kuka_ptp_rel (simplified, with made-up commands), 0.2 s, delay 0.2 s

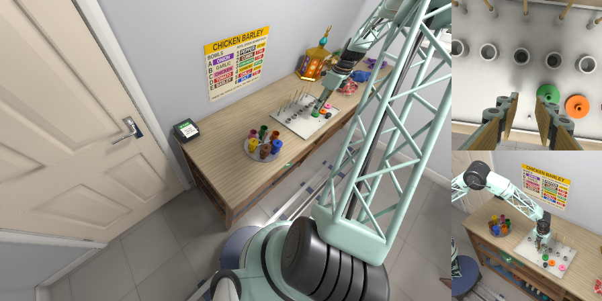R joints 30 51 82 0 48 -65, 807 -451 93, -2 2 -100, 57 -82 -2, 32. Torso joints 166. Base. Camera 53 205 735, 58 -4 -81, -7 -100 0

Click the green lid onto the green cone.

PTP_REL {A1 0.26, A2 0.96, A3 -1.59, A4 -0.01, A5 0.61, A6 -0.25}
